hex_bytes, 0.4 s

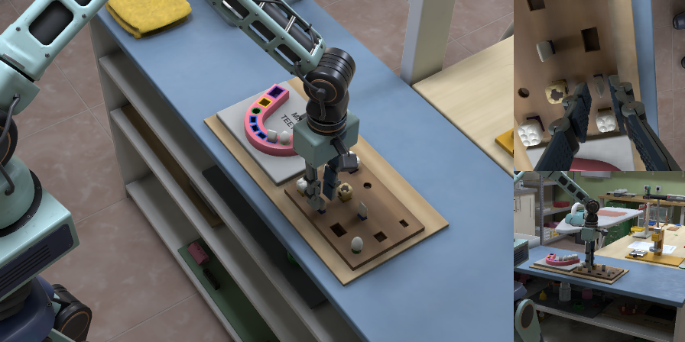R 92 1169 957, 0 100 0, -79 0 -61, 24. Base. Camera 1239, -1 76 65, 100 2 0

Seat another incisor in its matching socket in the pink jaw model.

8037F88C2800800800D33800800800
